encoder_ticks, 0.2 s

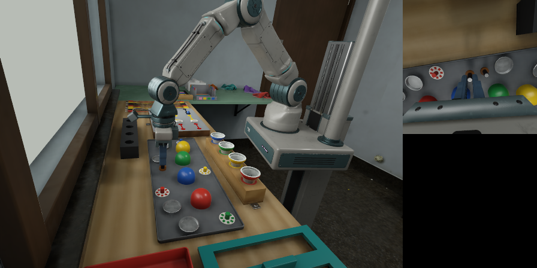R joints -21 43 5 96 -6 41 24, 554 226 60, 0 0 -100, 9 -100 0, 11. Torso joints 497. Camera 525 828 408, -13 -91 -39, -99 11 8
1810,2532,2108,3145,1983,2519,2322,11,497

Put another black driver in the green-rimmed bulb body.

1813,2461,2112,3217,1988,2518,2323,8,497
